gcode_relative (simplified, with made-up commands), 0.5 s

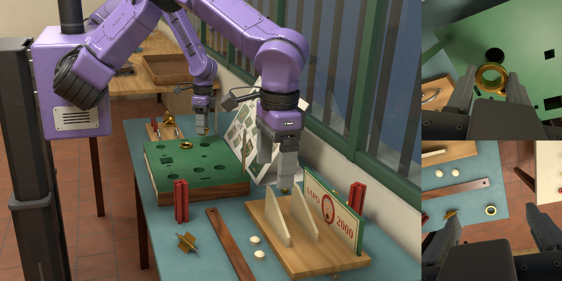R 416 -569 301, 0 0 -100, 0 -100 0, 94. L 434 109 130, -1 1 -100, -48 -88 0, 45. Base. Camera 129 -1231 653, 22 90 -38, 97 -24 0

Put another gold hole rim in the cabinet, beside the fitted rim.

T2 G91 G1 X1.6 Y-3.0 Z-18.3 A0.0 B0.0 C0.0 S34.9
